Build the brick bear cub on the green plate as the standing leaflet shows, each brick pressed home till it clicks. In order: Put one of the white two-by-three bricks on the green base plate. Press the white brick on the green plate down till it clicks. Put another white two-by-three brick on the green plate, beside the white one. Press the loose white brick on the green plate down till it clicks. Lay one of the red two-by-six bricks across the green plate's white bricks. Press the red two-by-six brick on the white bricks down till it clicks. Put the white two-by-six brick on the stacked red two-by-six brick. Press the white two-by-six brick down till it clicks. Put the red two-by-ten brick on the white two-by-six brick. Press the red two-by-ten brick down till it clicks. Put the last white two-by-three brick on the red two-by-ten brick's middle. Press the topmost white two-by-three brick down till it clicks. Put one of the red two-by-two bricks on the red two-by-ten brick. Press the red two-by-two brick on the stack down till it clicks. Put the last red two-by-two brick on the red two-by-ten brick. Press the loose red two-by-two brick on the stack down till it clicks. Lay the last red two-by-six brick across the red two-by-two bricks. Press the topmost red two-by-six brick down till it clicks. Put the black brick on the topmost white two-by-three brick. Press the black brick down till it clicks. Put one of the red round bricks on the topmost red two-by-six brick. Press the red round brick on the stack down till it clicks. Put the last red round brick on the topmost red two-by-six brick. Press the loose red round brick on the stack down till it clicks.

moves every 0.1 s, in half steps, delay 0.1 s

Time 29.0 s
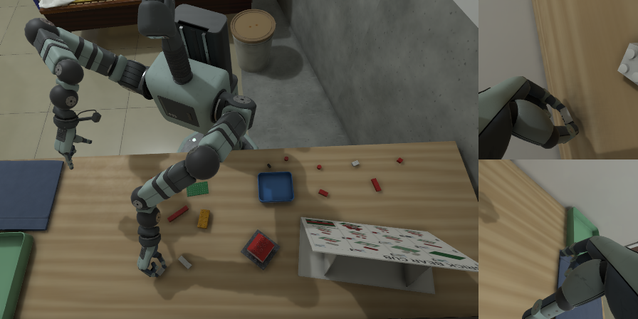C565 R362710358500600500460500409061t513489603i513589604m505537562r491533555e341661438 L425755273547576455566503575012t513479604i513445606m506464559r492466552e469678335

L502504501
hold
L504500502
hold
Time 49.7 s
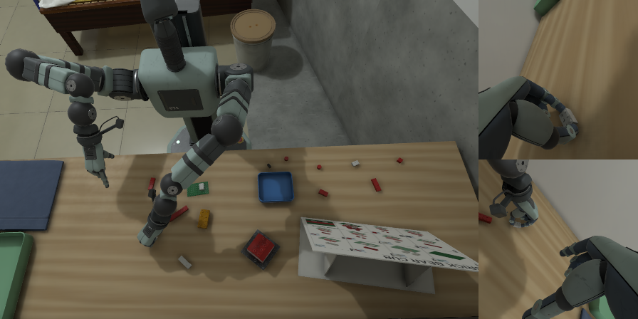C565 R388710343500600500501500400061t513489603i513589604m505537562r491533555e337661408 L416755299496600497570505571012t513479604i513445605m505463557r492466551e484685363

L526466535500482500500i500504500
L545474564500466500500t500496499
L557484581500456500500i500505499
L561494590500452500500t500495499i501506499
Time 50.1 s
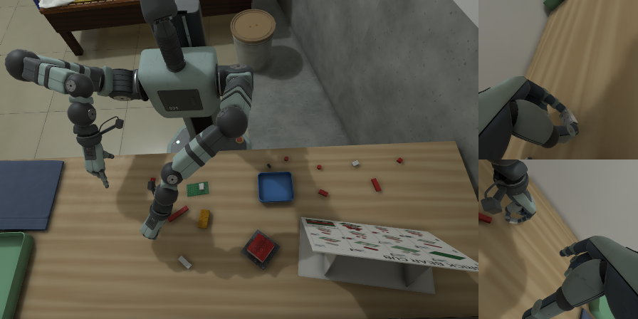C565 R388710343500600500501500400061t513489603i513589604m505537562r491533555e337661408 L422749308497600496556505583012t513478604i513445605m505463555r492465550e491674368

L563500590501450498500
L561502590501450498500e506466525
L559502589501450498500
L558502588500452500500
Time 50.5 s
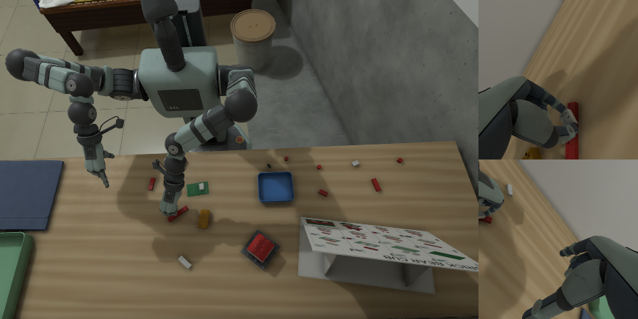C565 R388710343500600500501500400061t513489603i513589604m505537562r491533555e336661408 L433749325498600495527505596011t512478604i513446605m505463555r492465550e494667373

L551504578500456500500
L545508564501462498500
L531514546503470499500
L521518530500478500500
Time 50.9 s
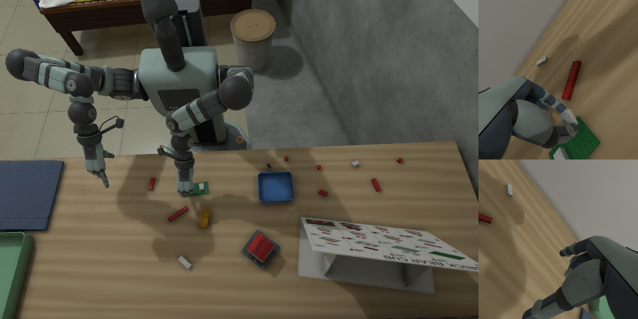C565 R388710343500600500501500400061t513489603i513589604m505537562r491533555e337661407 L445750342500600495493505600011t512478604i513446605m505463555r492465550e489661379

L512514517
hold
hold
hold
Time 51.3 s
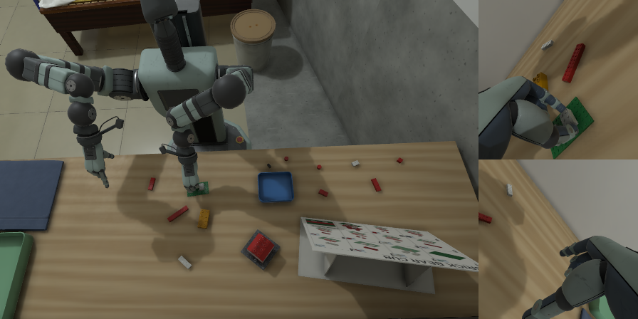C565 R388710343500600500501500400061t513489603i513589604m505537562r491533555e337661407 L447753345501600495486505599011t512478604i513446605m505463555r492465550e487661379

L503504499502498501500
L504508495
L504508497500498500500
L502506501
